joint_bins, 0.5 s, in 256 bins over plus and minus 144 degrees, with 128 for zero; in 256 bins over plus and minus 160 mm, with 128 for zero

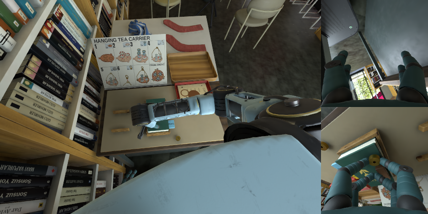R joints 37 29 -79 103 24 -94 29, 391 -122 878, 23 -25 -94, 73 68 0, 18, tips 18 -17 130, 19 17 131, -19 5 127, -19 -5 127. L joints -21 -1 4 52 -103 48 -86, 184 86 649, 24 -71 -66, 88 -12 46, 112, tips 19 66 131, 19 -66 131, -19 -66 131, -19 66 131. Torso joints 847. Base. Head -27 60. Camera 112 -31 1530, 44 -23 -87, -46 -89 0

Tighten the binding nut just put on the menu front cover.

128 128 129 128 128 127 130 8 128 128 128 128 128 128 128 128 128 128 128 128 128 128 128 128 128 128 128 255 128 128 128 128 128 128 128 128 128 128 128 128 128 128 128 128 128 128
